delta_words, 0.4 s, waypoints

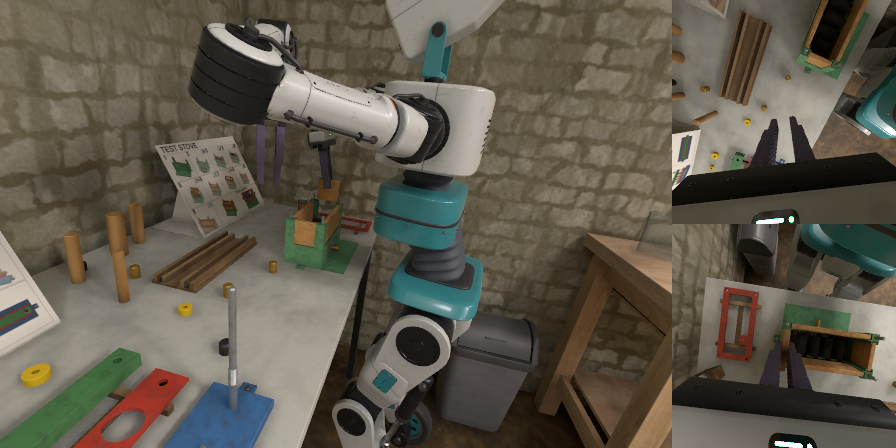R 0 243 1027, 20 98 -5, -24 0 -97, 11. L -126 160 679, 0 100 0, 96 0 28, 22. Base. Camera 430, 4 34 94, 99 -10 0

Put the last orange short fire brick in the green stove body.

R left 1 down 22 near 1 tipaway 0 close 11 L right 0 tipaway 0 B500500500
